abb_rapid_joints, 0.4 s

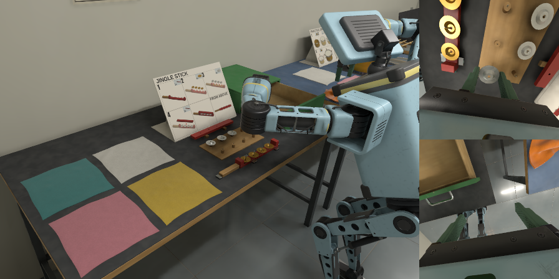R joints 14 131 35 122 128 -78 47, 394 -285 230, 0 0 -100, 0 -100 0, 110. L joints 121 53 -87 110 90 -92 -30, 495 260 76, 1 0 -100, 100 5 1, 42. Torso joints 337. Base. Camera -328 1261 749, 64 -57 -51, -65 -76 3
T_ROB_R: MoveAbsJ [13.8,130.7,34.8,122.4,128.4,-78.4,47.3], vmax, fine, tool0;
T_ROB_R: g_MoveTo 110.0;
T_ROB_L: MoveAbsJ [121.2,53.1,-86.7,110.0,90.1,-92.5,-30.2], vmax, fine, tool0;
T_ROB_L: g_MoveTo 42.2;
Set_torso [337.4];
Set_base [0.0,0.0,0.0];

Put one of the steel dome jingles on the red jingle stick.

T_ROB_R: MoveAbsJ [13.8,130.8,34.8,122.4,128.3,-78.4,47.3], vmax, fine, tool0;
T_ROB_L: MoveAbsJ [121.6,60.4,-87.2,124.4,91.4,-92.2,-22.9], vmax, fine, tool0;
T_ROB_L: g_MoveTo 37.4;
